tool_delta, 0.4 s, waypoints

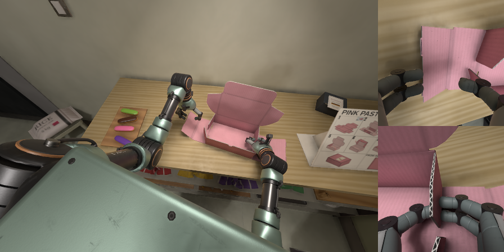R 359 679 380, 13 58 80, 97 9 -23, 0, tips 0 -10 129, 12 5 129, -12 5 130. L 9 619 475, 17 98 -6, 92 -18 -35, 49, tips 0 33 130, 12 -32 131, -12 -32 131. Base. Camera 697, 0 82 57, 100 0 0

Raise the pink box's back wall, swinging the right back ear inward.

R491500507500500501500t500513493i500491496m500491494 L479552542492500500501t500500500i500500500m500500500 B500500500
